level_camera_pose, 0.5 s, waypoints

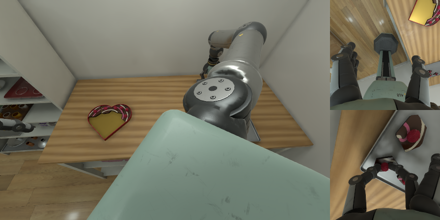R 298 631 704, -1 100 -1, 67 -1 -74, 15, tips 0 -18 145, 23 100 131, 0 15 147, -23 100 131. L -334 237 60, 0 100 0, 50 0 87, 126, tips 0 76 145, 23 -74 147, 0 -74 147, -23 -74 147. Base. Head -60 54. Camera 1463, 0 81 58, 100 0 0
R575658426499600499567499426015t500500500i500500500m500500500r500500500 L417559265500600500550500587126t500500500i500500500m500500500r500500500 B500500500 E500500

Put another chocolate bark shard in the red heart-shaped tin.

R573652425499600499567499426000t500503499i500490507m500492498r500492506 E501500
